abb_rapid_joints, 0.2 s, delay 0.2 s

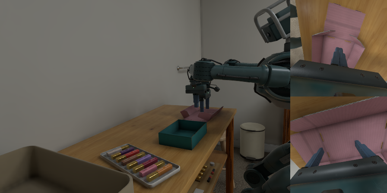R joints 99 32 -103 103 -85 80 -107, 445 -108 816, 0 0 -100, 7 100 0, 100. L joints 98 18 -93 90 98 -90 -23, 460 30 868, -1 0 -100, 100 -7 -1, 0. Torso joints 262. Base. Camera 151 1135 1113, 50 -85 -15, -86 -50 -7
T_ROB_R: MoveAbsJ [98.5,32.4,-102.9,102.8,-84.9,80.0,-106.6], vmax, fine, tool0;
T_ROB_R: g_MoveTo 100.0;
T_ROB_L: MoveAbsJ [98.1,18.2,-93.4,90.0,98.1,-89.6,-22.6], vmax, fine, tool0;
T_ROB_L: g_MoveTo 0.0;
Set_torso [261.7];
Set_base [0.0,0.0,0.0];

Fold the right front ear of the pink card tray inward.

T_ROB_R: MoveAbsJ [103.7,46.4,-101.3,118.6,-82.1,84.4,-104.9], vmax, fine, tool0;
T_ROB_R: g_MoveTo 42.2;
T_ROB_L: MoveAbsJ [95.4,10.3,-96.2,85.6,96.2,-85.6,-19.4], vmax, fine, tool0;
T_ROB_L: g_MoveTo 56.3;
Set_torso [258.9];
